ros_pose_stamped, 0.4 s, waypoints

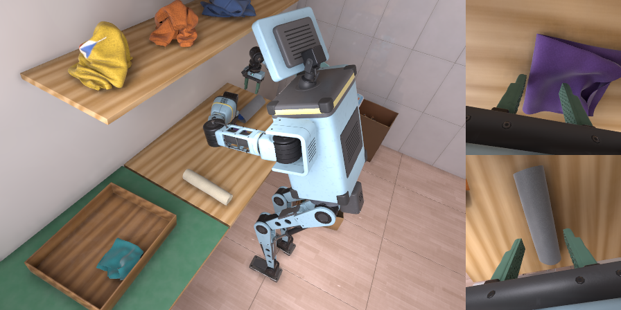R 491 -328 163, 0 0 -100, 100 1 0, 59. L 478 -70 31, -1 -2 -100, -16 -99 2, 51. Base. Camera -139 1115 1149, 31 -65 -69, -85 -51 10
right_pose: {position: {x: 0.4912, y: -0.3277, z: 0.1630}, orientation: {x: -0.705, y: -0.709, z: 0.000, w: 0.002}}
right_gripper: {position: 0.0591}
left_pose: {position: {x: 0.4783, y: -0.0702, z: 0.0310}, orientation: {x: 0.997, y: -0.079, z: -0.005, w: 0.011}}
left_gripper: {position: 0.0506}
base: {forward: 0.0000, left: 0.0000, turn_left: 0.000}

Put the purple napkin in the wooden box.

left_pose: {position: {x: 0.4788, y: -0.0681, z: 0.0144}, orientation: {x: 0.997, y: -0.079, z: -0.005, w: 0.012}}
base: {forward: -0.0002, left: -0.0001, turn_left: 0.000}
